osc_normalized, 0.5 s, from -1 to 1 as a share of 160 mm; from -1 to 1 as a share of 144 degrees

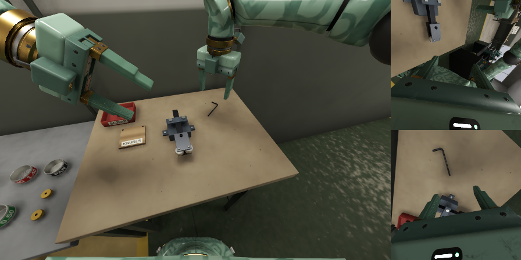R 569 -61 142, 0 -1 -100, -55 -83 1, 80. L 384 113 242, 1 -76 -65, 1 -65 76, 80. Base. Camera 186 0 390, 65 0 -76, 0 -100 0

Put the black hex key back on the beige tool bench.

done
